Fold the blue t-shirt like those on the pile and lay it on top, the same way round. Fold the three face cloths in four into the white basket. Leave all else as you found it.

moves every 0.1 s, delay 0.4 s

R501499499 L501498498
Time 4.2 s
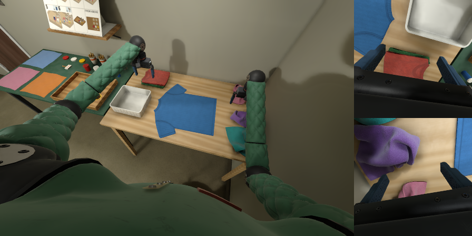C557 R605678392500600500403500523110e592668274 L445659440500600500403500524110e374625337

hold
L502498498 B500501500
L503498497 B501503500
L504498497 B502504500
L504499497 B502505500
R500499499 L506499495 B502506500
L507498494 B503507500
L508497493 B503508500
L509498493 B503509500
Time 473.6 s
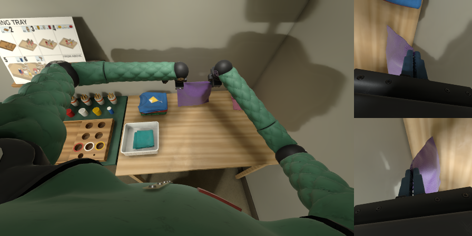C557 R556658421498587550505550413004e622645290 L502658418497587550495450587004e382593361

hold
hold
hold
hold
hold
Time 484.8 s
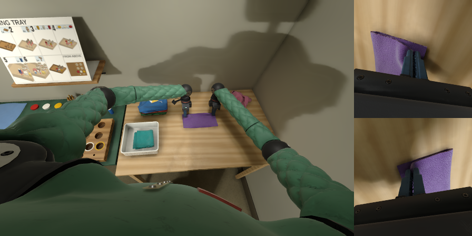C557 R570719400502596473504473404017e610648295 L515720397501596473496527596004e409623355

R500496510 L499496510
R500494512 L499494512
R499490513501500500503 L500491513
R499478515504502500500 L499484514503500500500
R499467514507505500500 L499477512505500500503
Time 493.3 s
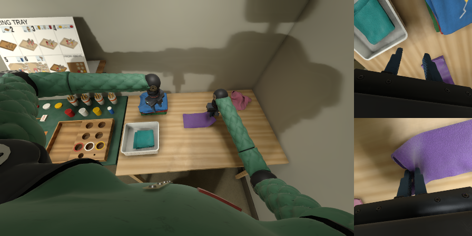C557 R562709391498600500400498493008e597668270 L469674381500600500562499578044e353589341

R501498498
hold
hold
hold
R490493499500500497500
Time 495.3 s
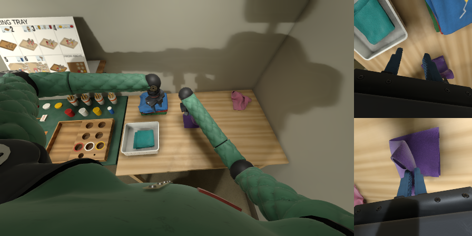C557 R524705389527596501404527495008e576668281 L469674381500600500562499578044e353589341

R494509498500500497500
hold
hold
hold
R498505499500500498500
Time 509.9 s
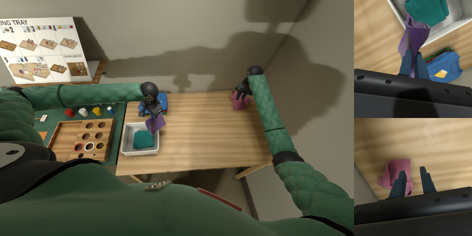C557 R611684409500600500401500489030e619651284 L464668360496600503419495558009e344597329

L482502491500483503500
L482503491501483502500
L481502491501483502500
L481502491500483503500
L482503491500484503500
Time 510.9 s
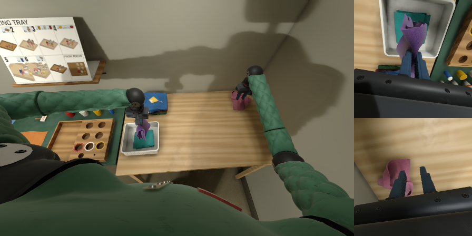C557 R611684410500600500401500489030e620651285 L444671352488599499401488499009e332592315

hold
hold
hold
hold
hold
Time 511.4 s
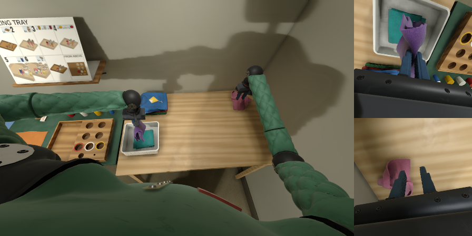C557 R611684410500600500401500489030e620651285 L441672351486599499402486489009e331591314

hold
hold
hold
L498501498500499501500
L494504498500499502500
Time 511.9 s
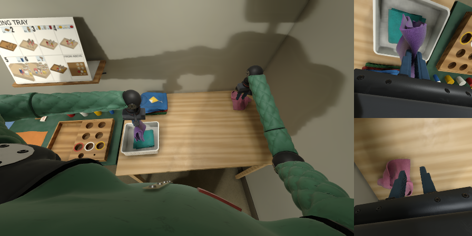C557 R611684410500600500401500489030e620651285 L441672351486599499402486489009e331591314

L490507497500500504500
L488509497500500505500e502501504
L486510497500499506500
L484510498499499506500
L484510497499500507500
L483510496499500507500
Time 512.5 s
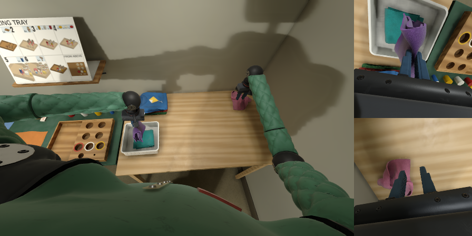C557 R611684410500600500401500489030e620651285 L437675350482598498402482489009e330591314

L483508496500500507500
L482508497500500507500
L482508497499500507500
L481507497499500507500
L481507496500500507500
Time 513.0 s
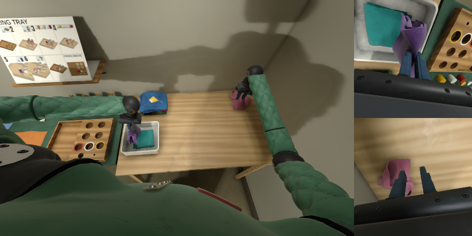C557 R611683410500600500401500489030e620651285 L428681349471596497405471489009e330590312

L481507496500500507500
L486510497499500507500
L493512498499500507500
L504511500
L513510501
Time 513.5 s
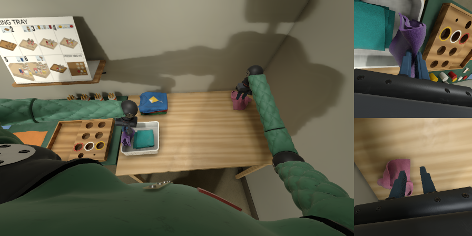C557 R611683410500600500401500489030e620651285 L418686348460592496409460490009e329590310

L519507500
L520504500
L520503501500500499500e515512514
L520503502
L520503501
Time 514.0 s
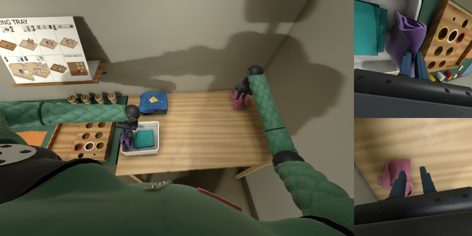C557 R611684410500600500401500489030e620651285 L418693348454588495412453490009e334598314

L519504501501500499500
L519506501
L518507501500500499500
L519508501500500499500
L518509501500500499500
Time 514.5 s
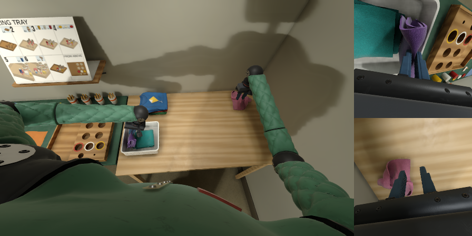C557 R611684410500600500401500489030e620651285 L429696349455589495411455490009e340604319

L517510500501500499500
L516510501501500499500
L517510501
L516510500500500499500
L515512500500500498500
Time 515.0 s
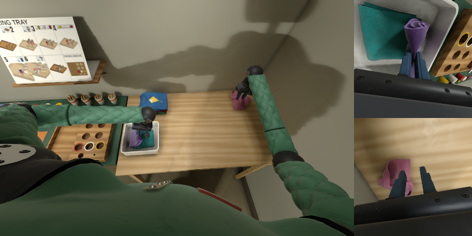C557 R611684410500600500401500489030e619651285 L439701351457590495410457490009e347612322

L514512501
L513512501
L510511500e513508507
L508508499
L506506500
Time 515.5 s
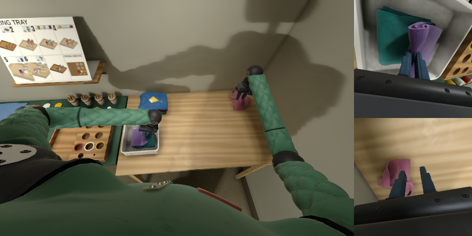C557 R611684410500600500401500489030e619651285 L447708351459591495409459490009e354619324

hold
hold
hold
hold
hold
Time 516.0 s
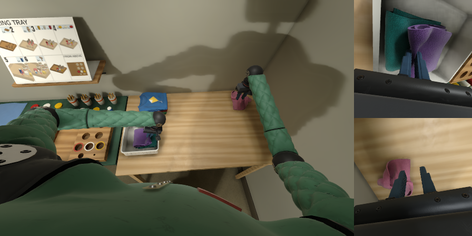C557 R611684410500600500401500489030e619651285 L451714352459591495409459490009e358622326

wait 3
L500500498500500499510
L500500498501500499518
L501499499501500499500
L502498499500500498512
L503496499500500496500
L505495500501500494500
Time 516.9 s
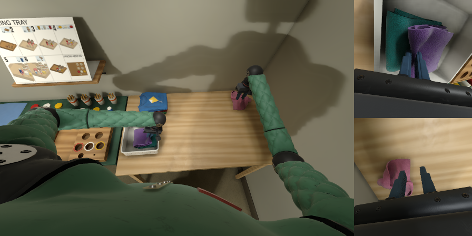C557 R611684410500600500401500489030e619651285 L451714352460592495409460490009e357622325

L507495500501500492500
L509494500501500491500
L510492500501500491500
L509489499501500491500
L508483500502500491500
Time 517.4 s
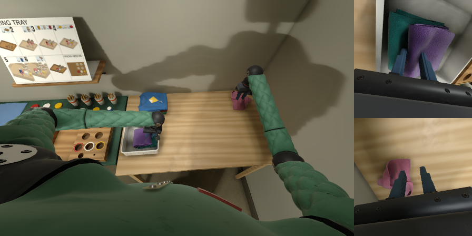C557 R611684410500600500401500489030e619651284 L453713352467594496406467490028e355620324

L506478500502500491500
L504474499501500492500
L503470499501500493500
L502469499500500494500e490484501
L501472499500500495500e492485502
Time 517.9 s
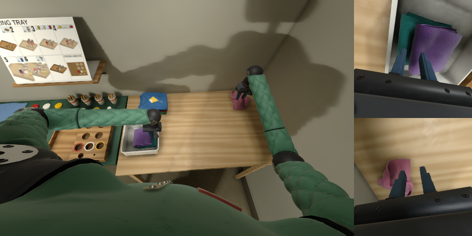C557 R611684410500600500401500489030e619651285 L457707352484599499402483489028e349616321

L501478499
L501486498500500498500
L500492499
hold
hold
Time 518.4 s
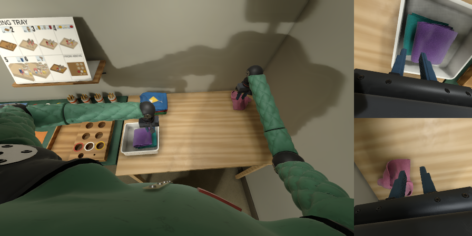C557 R611684410500600500401500489030e620651285 L458692353495600500401495489028e342607320

hold
R502504501500501499500
R504509504500503499500
R505515507500504499500
R506519509500505498500
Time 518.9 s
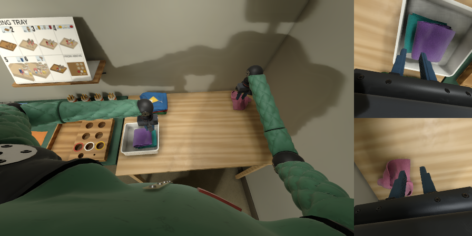C557 R611684410500600500401500489030e620651285 L458689353497600499401497489028e342606319

R506523510500506498500
R506525510501507498500
R506525508501507497500
R505524506501507497497
R504525505501507498500
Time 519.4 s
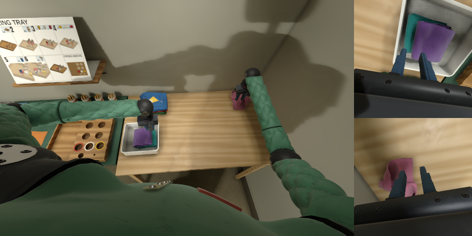C557 R613693414503600499400503497030e616650288 L458689353497600499401497489028e342606319

R504526503500507498500
R503525501500506498500
R501525501501504498500
R501524499500503499500
R501521498500501500500
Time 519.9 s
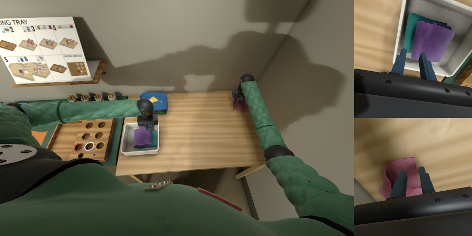C557 R616709418508600499401508511027e611651292 L458689353497600499401497489028e342606319

R501517499
R500511499501500500496
R501505499
R502500498500500500495
R503498499
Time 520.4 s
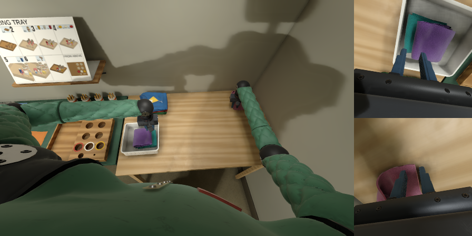C557 R616722419509600498402509516027e607651293 L458689353497600499401497489028e342606319

R503498499500500500494
R503498498
R503499498500500500497
R503499498
R503499499500500500497
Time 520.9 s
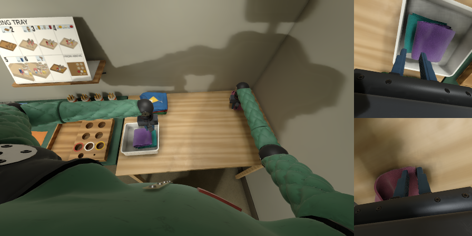C557 R617723419509600499402509516012e607651293 L458689353497600499401497489028e342606319

R503499498
R503499498500500500505
hold
hold
R501499499501500500495
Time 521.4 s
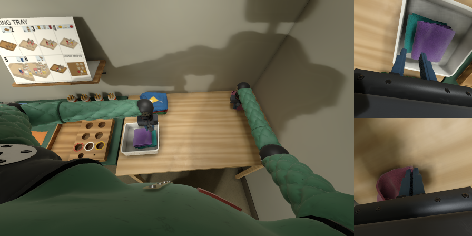C557 R618723418509600498402509516003e608651293 L458689353497600499401497489028e342606319

hold
hold
hold
hold
hold
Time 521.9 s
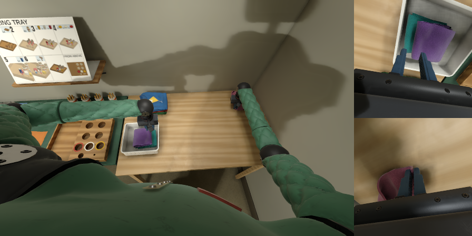C557 R619723418509600499402509516002e608651293 L458689353497600499401497489028e342606319

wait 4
R502499498
hold
hold
R501499499
hold
R500499499
R497497496 L503497499501502500500
R492494493 L505495499501505500500
R487493491499499499500 L507493499500508500500
R483494490499499498500 L509491499500510500500
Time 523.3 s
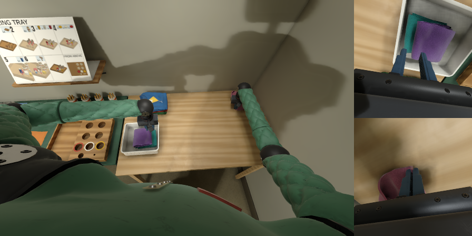C557 R619723418509600499402509516002e608651293 L458689353497600499401497489028e342606319

R480497489 L510491500500512500500
R477497488 L511491500500513500500
R476498489 L511491499500512500500
R474499489 L511491499500512500500
R475498489 L510493499500513500500
